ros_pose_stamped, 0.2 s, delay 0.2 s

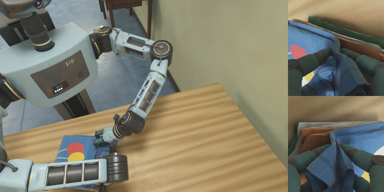R 436 -141 884, -41 -32 -86, -62 -59 52, 2, tips 19 -9 127, 19 9 129, -19 12 130, -19 -8 128. L 348 -48 884, -41 -54 -74, 54 51 -67, 3, tips 18 9 127, 19 -9 129, -19 -10 129, -19 8 128. Base. Camera 655 -97 1567, -42 43 -80, 71 71 1
right_pose: {position: {x: 0.4363, y: -0.1415, z: 0.8836}, orientation: {x: 0.882, y: -0.386, z: -0.130, w: 0.236}}
right_gripper: {position: 0.0018}
right_thumb: {thumb_x: 0.0185, thumb_y: -0.0090, thumb_z: 0.1275}
right_index: {index_x: 0.0186, index_y: 0.0090, index_z: 0.1290}
right_middle: {middle_x: -0.0186, middle_y: 0.0118, middle_z: 0.1300}
right_ring: {ring_x: -0.0186, ring_y: -0.0076, ring_z: 0.1277}
left_pose: {position: {x: 0.3482, y: -0.0479, z: 0.8838}, orientation: {x: -0.349, y: -0.864, z: 0.349, w: 0.096}}
left_gripper: {position: 0.0026}
left_thumb: {thumb_x: 0.0184, thumb_y: 0.0093, thumb_z: 0.1273}
left_index: {index_x: 0.0186, index_y: -0.0095, index_z: 0.1289}
left_middle: {middle_x: -0.0186, middle_y: -0.0103, middle_z: 0.1291}
left_ring: {ring_x: -0.0186, ring_y: 0.0080, ring_z: 0.1280}
base: {forward: 0.0000, left: 0.0000, turn_left: 0.000}

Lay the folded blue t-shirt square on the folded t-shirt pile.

right_pose: {position: {x: 0.4335, y: -0.1435, z: 0.8852}, orientation: {x: 0.883, y: -0.386, z: -0.129, w: 0.235}}
right_gripper: {position: 0.0000}
right_thumb: {thumb_x: 0.0185, thumb_y: 0.0055, thumb_z: 0.1210}
right_index: {index_x: 0.0186, index_y: -0.0165, index_z: 0.1130}
right_middle: {middle_x: -0.0186, middle_y: -0.0167, middle_z: 0.1130}
right_ring: {ring_x: -0.0186, ring_y: 0.0159, ring_z: 0.1137}
left_pose: {position: {x: 0.3458, y: -0.0495, z: 0.8855}, orientation: {x: -0.348, y: -0.865, z: 0.349, w: 0.097}}
left_gripper: {position: 0.0000}
left_thumb: {thumb_x: 0.0184, thumb_y: -0.0052, thumb_z: 0.1204}
left_index: {index_x: 0.0186, index_y: 0.0170, index_z: 0.1124}
left_middle: {middle_x: -0.0186, middle_y: 0.0172, middle_z: 0.1121}
left_ring: {ring_x: -0.0186, ring_y: -0.0175, ring_z: 0.1126}
base: {forward: 0.0001, left: -0.0001, turn_left: 0.000}
